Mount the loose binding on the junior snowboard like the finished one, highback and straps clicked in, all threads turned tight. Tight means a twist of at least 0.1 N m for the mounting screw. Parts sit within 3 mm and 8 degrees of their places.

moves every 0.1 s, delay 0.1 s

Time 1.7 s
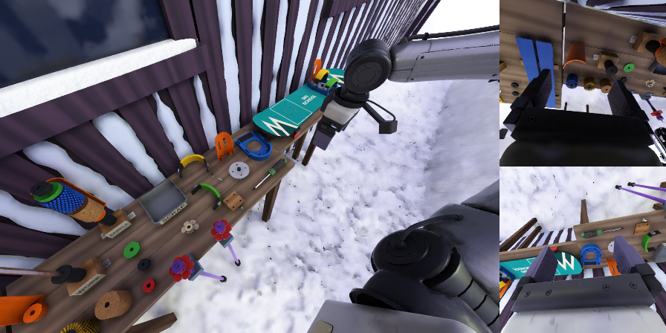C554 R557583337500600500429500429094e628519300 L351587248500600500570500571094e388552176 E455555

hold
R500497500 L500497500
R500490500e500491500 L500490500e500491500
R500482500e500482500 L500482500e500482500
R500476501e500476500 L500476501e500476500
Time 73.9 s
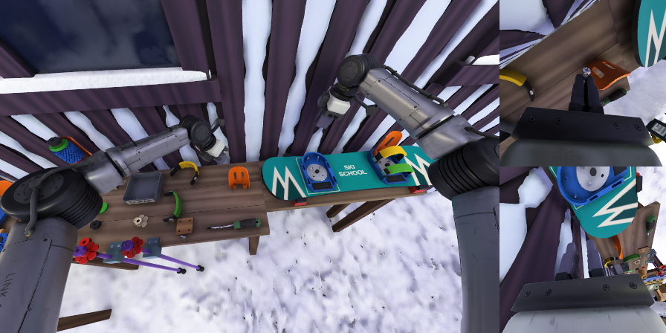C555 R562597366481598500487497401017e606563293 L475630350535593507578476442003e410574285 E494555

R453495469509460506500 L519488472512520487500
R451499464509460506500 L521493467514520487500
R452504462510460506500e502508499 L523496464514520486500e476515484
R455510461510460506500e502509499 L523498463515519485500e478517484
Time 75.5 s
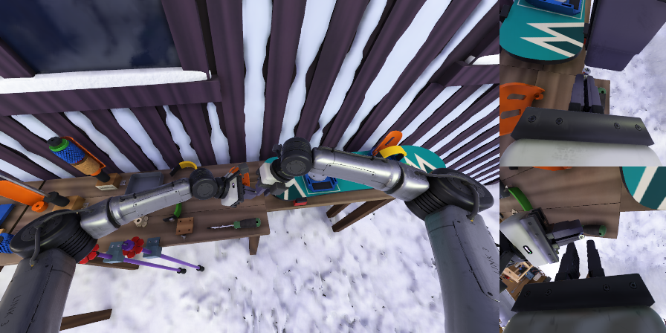C555 R510622313458591496590542509017e607584290 L504633316581558508510500401003e396598272 E494555

hold
hold
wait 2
R498504500501500500505
R495509500
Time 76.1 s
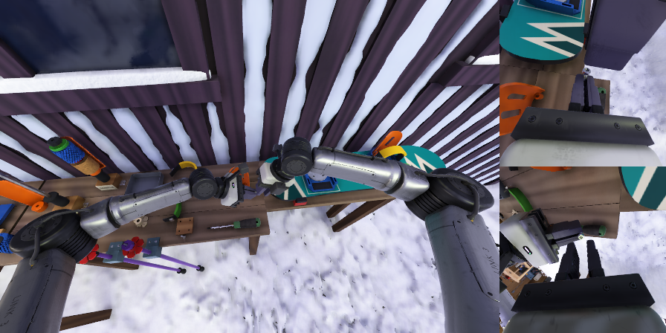C555 R510622314458591496590542509017e607584290 L504633316581558508510500401003e396597272 E494555

R494511500501500499500
R495511500501500499500
R496509501
R497507500
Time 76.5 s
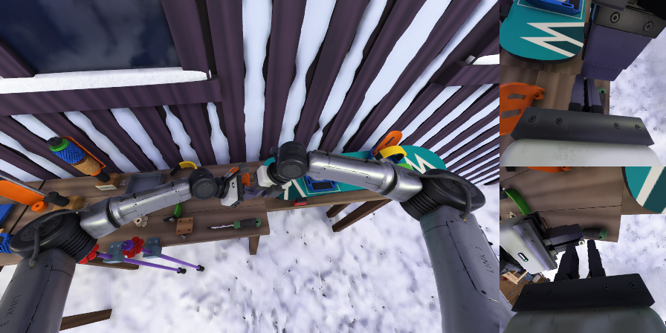C555 R508626314459591497590541510022e606586291 L504633316581558508510500401003e396597272 E494555

R498504500
hold
hold
hold
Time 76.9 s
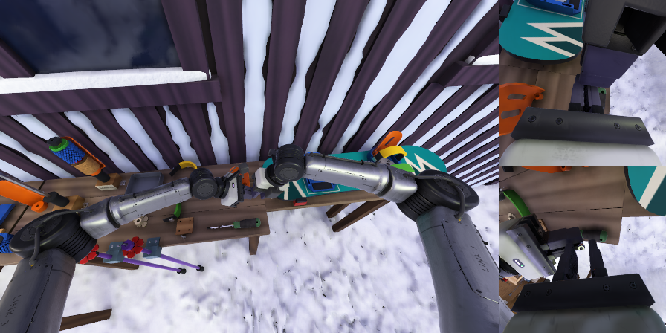C555 R507628314459591497590541510022e605587291 L504633316581558508510500401003e396597272 E494555

R500500500500500500478
hold
hold
hold
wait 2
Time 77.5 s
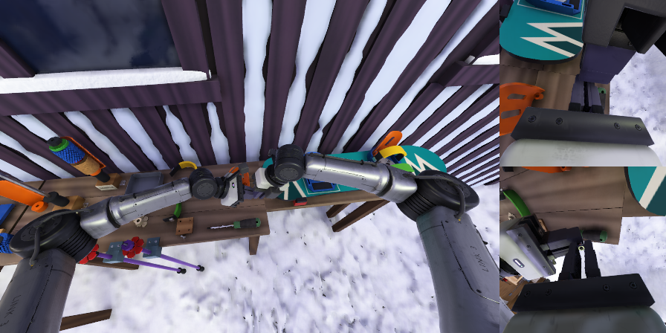C555 R507628314459591497590541510010e605587291 L504633316581558508510500401003e396597272 E494555

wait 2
Le499493502
Le499485505
Le500479507
Le501475508
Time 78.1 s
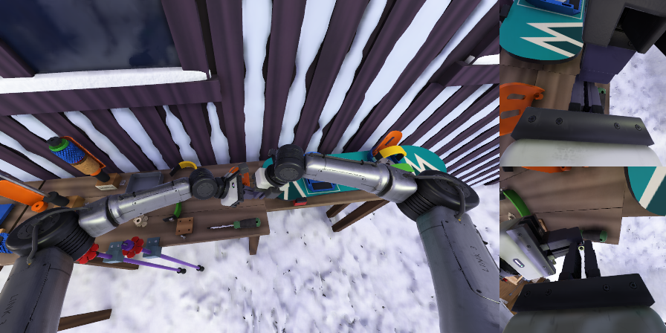C555 R507628314459591497590541510009e605587291 L504633316581558508510500401003e396595273 E494555

Le501476507
hold
hold
hold
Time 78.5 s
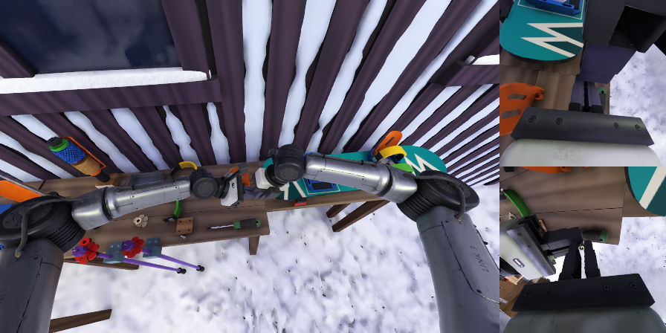C555 R507628314458591497590542510009e605588291 L504633316581558508510500401003e396587276 E494555

L500500500500500500513
hold
hold
hold
hold
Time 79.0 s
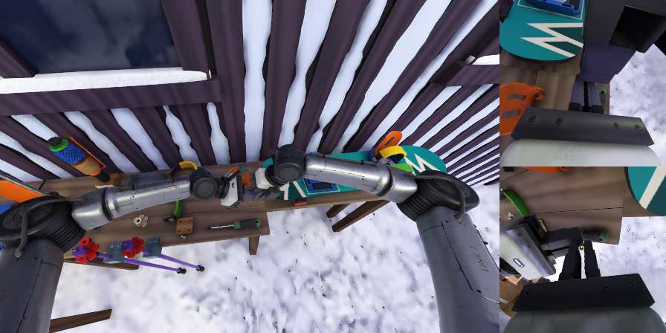C555 R507628314459591497590542510009e605587291 L504633316581558508510500401005e396587276 E494555

hold
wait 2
R502498500 L498499500
R505493501500501500500 L494496499
R514492505500504499500 L489492496499499501500
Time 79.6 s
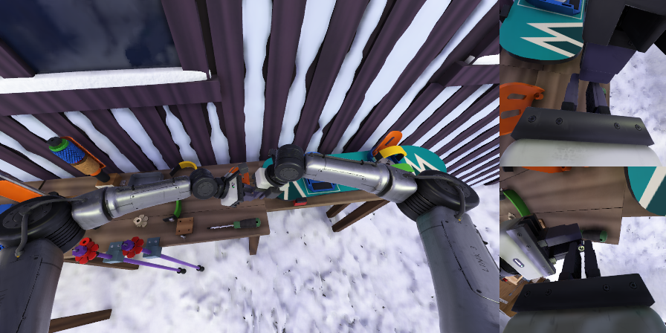C555 R507628314459591497590541510009e605587291 L504633316581558508510500401016e396587276 E494555

R527499512499509496500 L484489491495496502500e486482494
R538506517497513494500 L482491482488490503500e484470494
R541510519497514493500 L485496471480483506500e490457498
R541510519497514493500e511498493 L486500465475479508500e496448500
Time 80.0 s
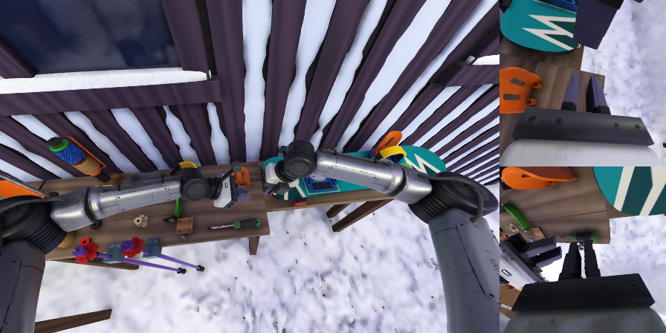C555 R515626317462592500592538502009e611585288 L499630313580560509514495401016e391580273 E494555

R540510519498514492500e516495490 L483501465473476508500
R540510519498515493500e515494490 L479502468473474508500e495466494
R541510519497515493500e514495490 L473501471473471509500
R544513519497516492500e511497492 L466503474473468510500
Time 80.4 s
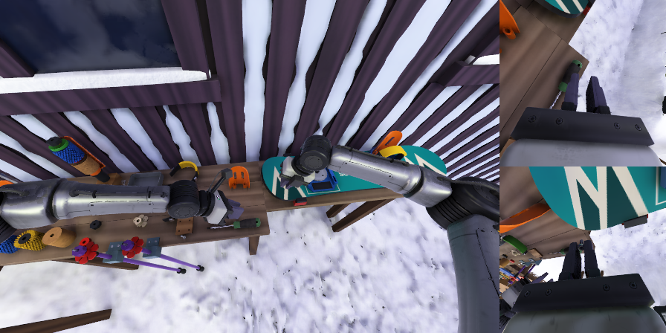C555 R534631326473596503594527478009e618584284 L491630298568572509549464421016e389561272 E494555

R544512520497516492500 L461502478474466510500
R545511521497516492500 L459502479475465510500
R545511520497516492500 L459502480476465510500
R545512520497516492500 L460501479478464510500e481493477
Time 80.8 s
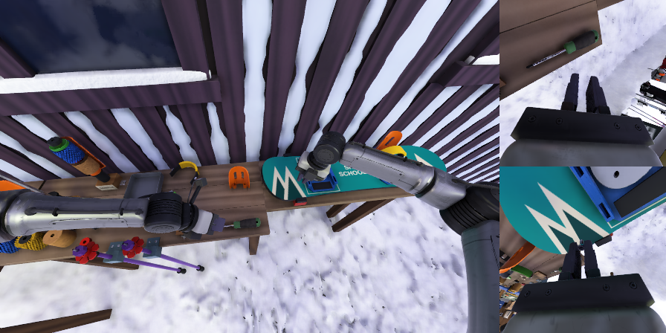C555 R553636334484599503589516456009e622583280 L476631289553584510582452469016e380557264 E494555

R544512520498516492500 L460502479480462510500e480492476
R543511520498516492500 L459502480482461511500e479499474
R535512515498512494500 L460503482483461511500
R524513510498509496500 L462505485484461511500e481513476
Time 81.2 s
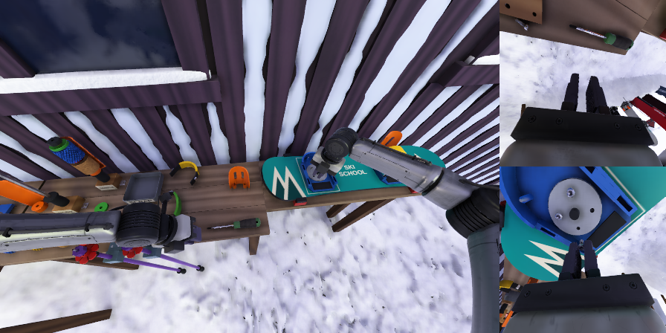C555 R571641342496600502577505437009e624583279 L459631280535593508589464529016e371555254 E494555

R512512505 L465511493487460511500
R503510503 L469519502489459512500
R500506501500500499500 L475527514491459512500
L479531521493460512500
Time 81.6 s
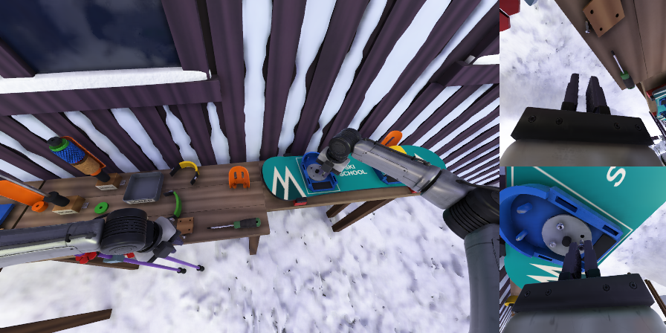C555 R578646345499600500572501431009e624584279 L444636277517599504561486578016e366560247 E494555

L485532520495467510500e509521516
L490529514497477507500e507522512
L495519507499488504500
L498508503
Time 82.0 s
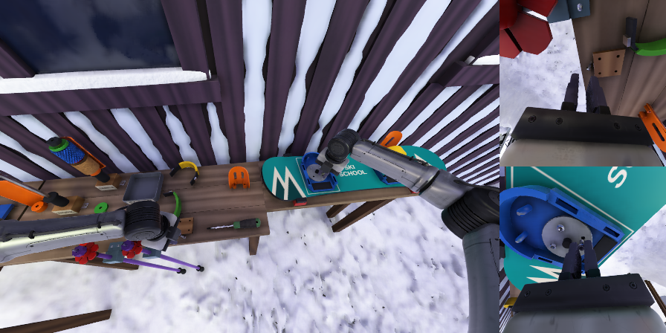C555 R578646345500600500572500430009e623584279 L438648284502600500520500598016e370567253 E494555

L499501501
hold
hold
hold
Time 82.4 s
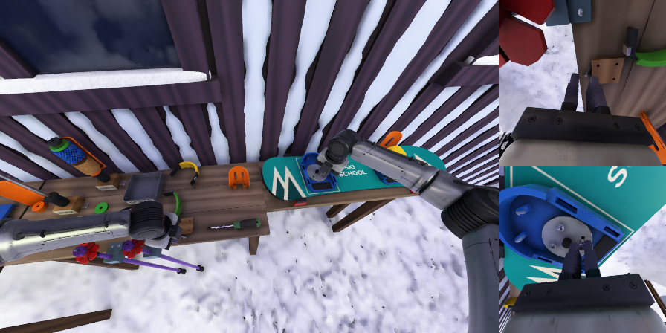C555 R578646345500600500572500430009e623585279 L437651285500600500516500599016e370569254 E494555

R501502500501500500500 L504505500502500500503
R501504499501500499500 L509511499505500499500
R501505498 L515520498508500498500e502523502
R500505499 L518525498510499498500e501536499
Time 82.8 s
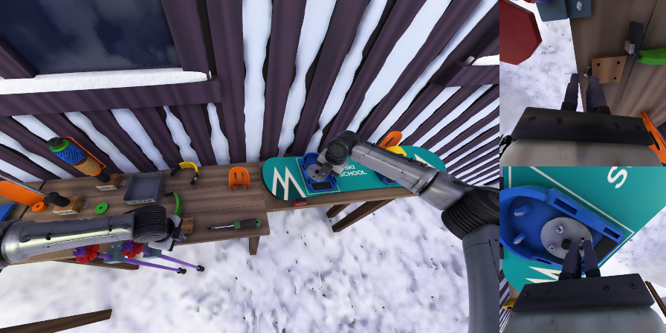C555 R578647345501600501572500430009e624585279 L439654285501600505516495599017e371570255 E494555

R500505500 L512523498508499499500e503534498
R501504500 L505517499e501522497
L500511501
L499508501
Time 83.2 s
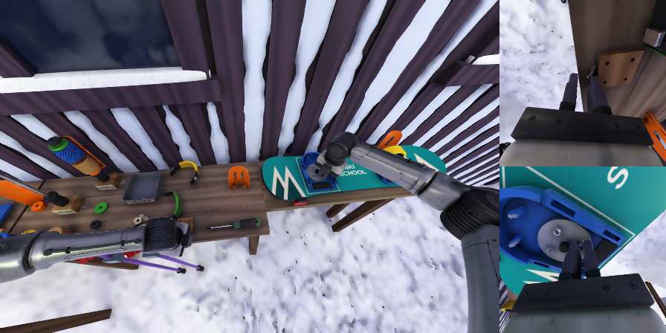C555 R578649345501600501572500430009e623585279 L444662284502599514515486598019e372582254 E494555

R500500500 L500506499
L500506497
hold
hold
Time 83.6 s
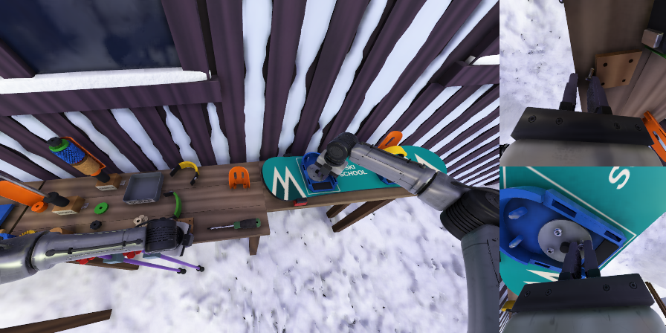C554 R578649345501600501572500430009e623586279 L444662285502599515515485598019e372583254 E494555

hold
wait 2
R501500498
hold
hold
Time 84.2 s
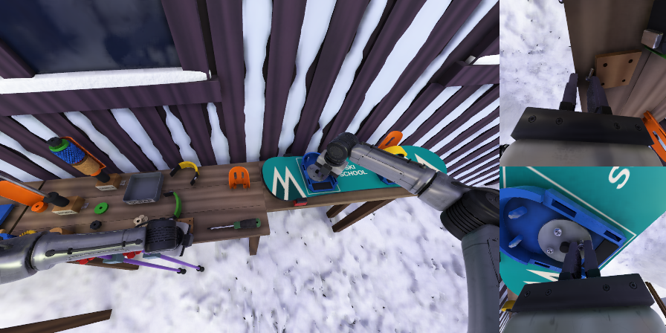C554 R578649345501600501572500431009e624586279 L443662285502599515515485598019e372583254 E494555

hold
R501503499 L500499497498500500496
R501505499 L500491497
R500505499 L500474499
R500503501501499500500 L500461502500503500500
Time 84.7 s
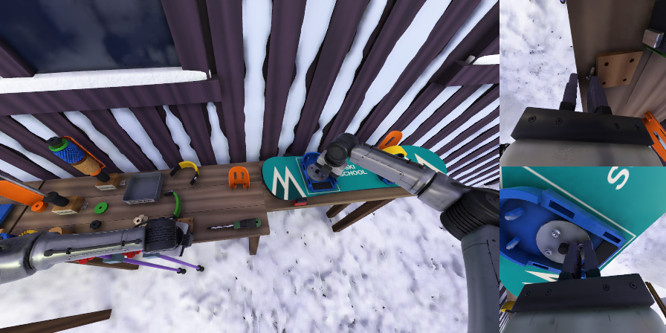C555 R578649344501600501572500430009e624586279 L443661284502599514515486598019e371582254 E494555

R500502502501495500500 L503465508500515502500e500476504
R500502501500491500500 L508479513499529504500e509480514
R499501501500488500500 L512490519498540505500e514483520
R498501500500488500500 L513497522498546505500e516487521
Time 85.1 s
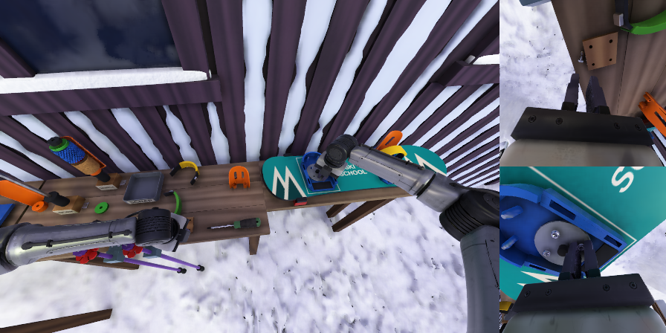C555 R578651345501600501576500435009e623586279 L445648287502599513535487593015e372574255 E494555

R499501499500488500500 L512499523499548505500e519487522
R499501497500487500500 L512500523499548505500
R500501497500487500500 L512500522499549505500
R502501498500487500500 L512500521499549505500
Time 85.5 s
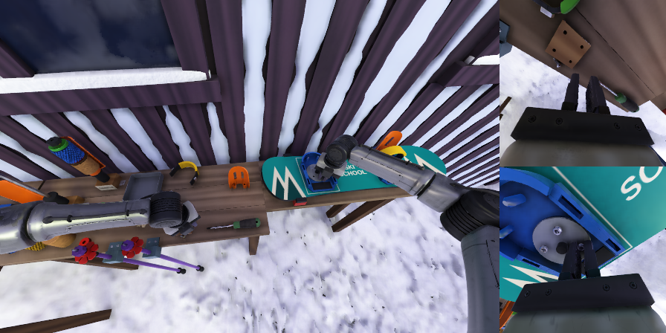C555 R579651344501600502586500449009e624586278 L450647296502600509586493551015e379569264 E494555

R502501499500487500500 L512500521499549504500e521492518
R503501500500487500500 L513500520498549504500e522492518
R502501501500487500500 L514500514498549503500e518495514
R501501502500491500500e499497502 L514500506499548503500e514496512
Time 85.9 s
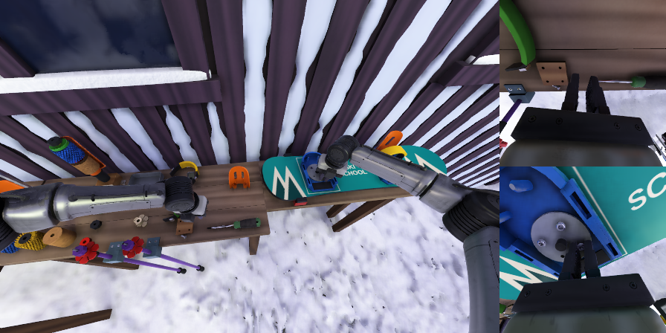C555 R579651344501600502594500465010e625586278 L456647305501600506599500484015e388566272 E494555

R500501502500507500500 L513500497499548502500e511495508
R498501501500525500500 L513499490498549502500e510495507
R497501501500535500500 L513501481498549502500e507496505
R497500502500535500500 L514501476498547501500e508496505
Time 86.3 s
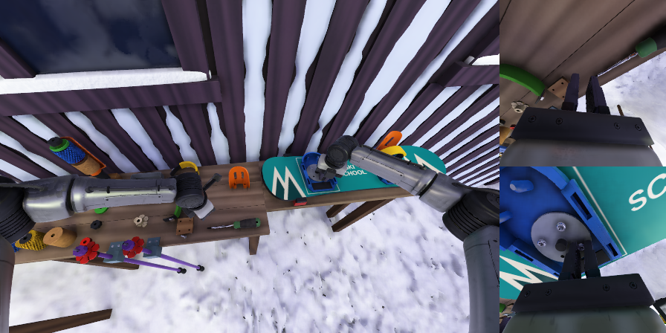C555 R579651344501600502591500458009e624585278 L461647305501600502566501425015e393565276 E494555

R498498501500523500500 L511506478498538501500
R499496500 L507510485499527501500
L504508492500514500500
R500495500
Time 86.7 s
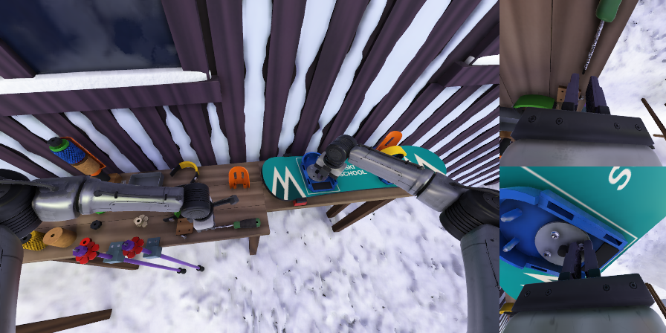C555 R578651344501600502572500431009e623586279 L466649296500600500516500401015e396565278 E494555

L500501500
hold
hold
R500495500500500500500
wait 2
L497493499500506500514
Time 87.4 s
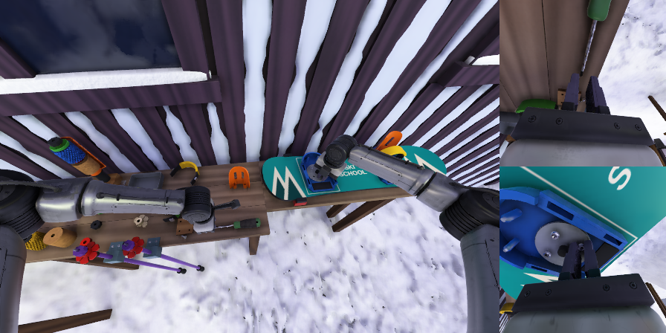C555 R578651344501600501572500430009e623586279 L466650296500600500512500401015e396565278 E494555

L493485497500515500500
L486473494500527500500
L481466491500537500500
L476468489500543500500e477474478
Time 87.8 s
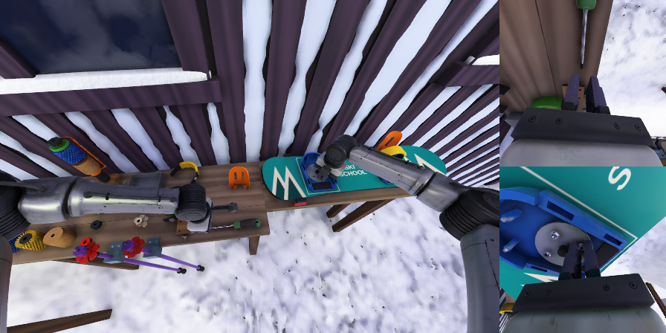C555 R578651344501600501572500430009e623586279 L463644294500600500492500400019e393561275 E494555

L472478488499545500500
L470494487499546500500
L470509486500547500500
L473527487500547500500e478520482
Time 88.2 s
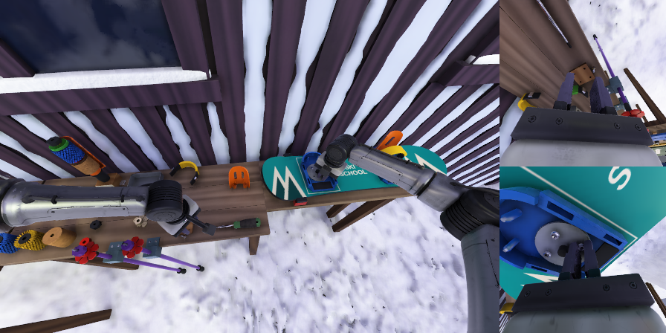C555 R578651344501600501572500430009e624586279 L452634290500600500435500424029e382553265 E494555

L477538489500545500500e484530487
L482542492500538500500e487537489
L487537494500528500500e491530492
L493523497500515500500e495518496
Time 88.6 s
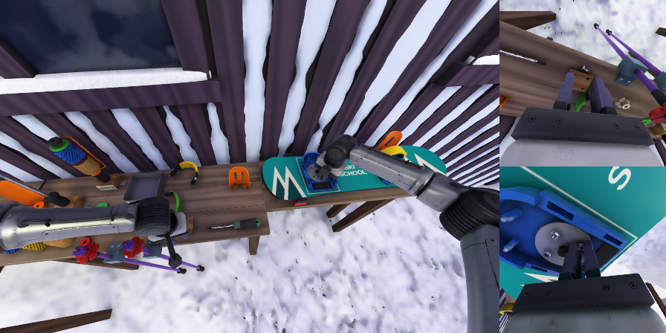C555 R578651344501600501572500430009e623586279 L442648285500600499403500476029e374564259 E494555

Le499505499
hold
hold
hold
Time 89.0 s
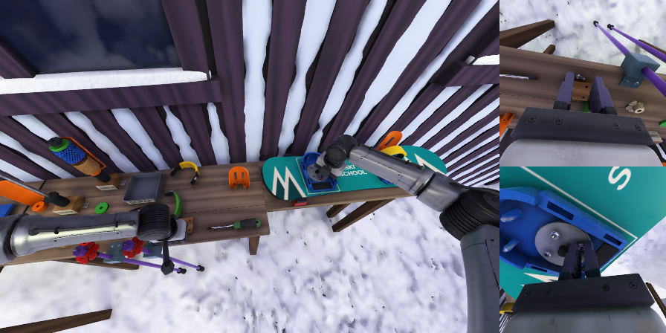C555 R578651344501600501572500430009e623586279 L440654284500600499401500490029e373569258 E494555

hold
hold
L501500500
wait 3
L501507500
L502514501501500500500
L502518501
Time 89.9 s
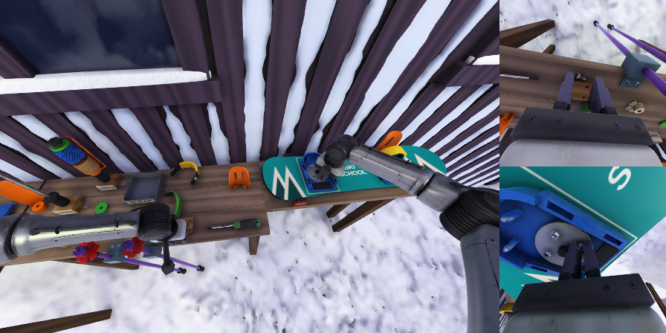C555 R578651344501600501572500430009e623586279 L440655285500600499401500489029e374569258 E494555

L501517500
L500514500
L500510500
L500507500
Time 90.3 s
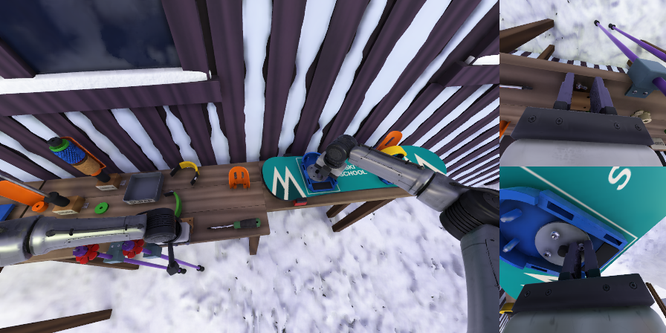C555 R578651344501600501572500430009e623586279 L440661285500600500401500489029e375573260 E494555

L501506500
hold
hold
hold
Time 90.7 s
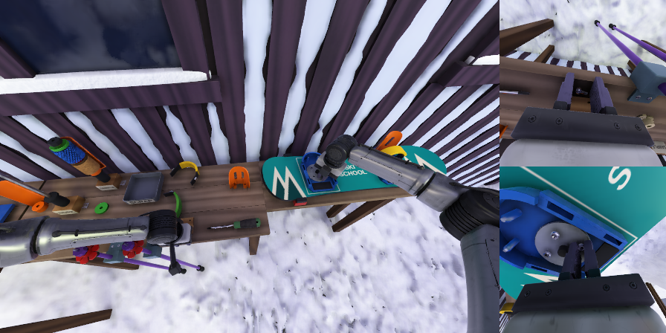C555 R578651344501600501572500430009e623586279 L441664285500600500401500489029e376575260 E494555

L500500500500500500470
hold
hold
hold
hold
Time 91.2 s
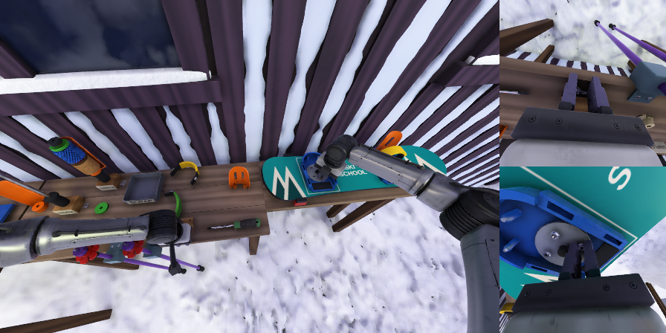C555 R578651344501600501572500430009e623586279 L440664285500600500401500489020e376575260 E494555

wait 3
L500496500
L500490500
L501480500
L502473503
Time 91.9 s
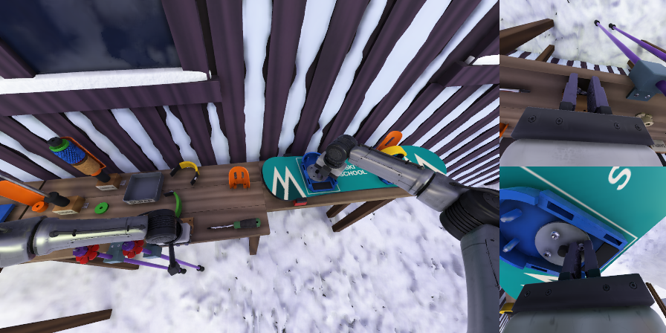C555 R578651344501600501572500430009e623586279 L440663285500600500401500489019e375574259 E494555

L505474516500495500500
L509481531500489500500
L514490545500485500500e522495523
L516497552500483500500e528498528
